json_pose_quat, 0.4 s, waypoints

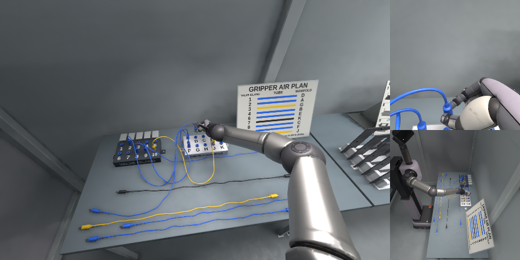R 689 -78 107, 30 63 -71, 90 -43 0, 3, tips 12 29 104, 13 51 105, 6 38 53, -8 36 47. Base. Camera 132 -10 678, 69 -7 -72, -11 -99 0
{"arm": {"position": [0.689, -0.078, 0.107], "rotation": [0.203, -0.784, -0.491, -0.321], "gripper": 0.003, "thumb": [0.012, 0.029, 0.104], "index": [0.013, 0.051, 0.105], "middle": [0.006, 0.038, 0.053], "ring": [-0.008, 0.036, 0.047]}, "base": [0.000, 0.000, 0.000]}

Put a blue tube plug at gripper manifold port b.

{"arm": {"position": [0.689, -0.078, 0.104], "rotation": [0.203, -0.783, -0.491, -0.323], "gripper": 0.000, "thumb": [0.013, 0.034, 0.102], "index": [0.014, 0.046, 0.103], "middle": [0.006, 0.037, 0.054], "ring": [-0.008, 0.036, 0.048]}}
